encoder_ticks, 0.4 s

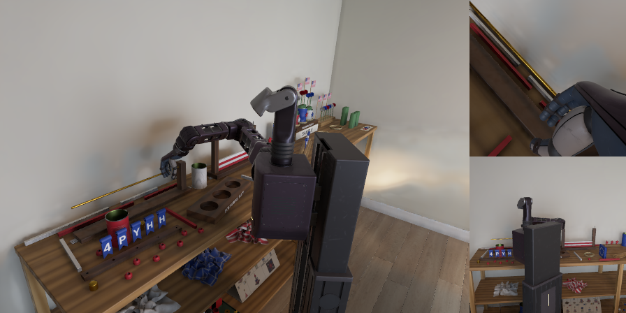R joints 111 76 -103 124 65 -80 76, 452 -309 171, 0 8 -100, 90 -43 -4, 24, tips 13 21 104, 18 57 106, 4 58 105, -10 58 102, -23 59 92. Torso joints 632. Base. Camera 161 786 701, 2 -93 -37, -100 -4 3
3310,2916,875,3456,2792,1138,2913,24,13,21,104,18,57,106,4,58,105,-10,58,102,-23,59,92,632,0,0,2048

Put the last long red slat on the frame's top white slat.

3310,2922,875,3456,2793,1140,2907,25,13,20,104,18,57,106,4,58,105,-10,58,102,-23,60,92,632,58,76,2115
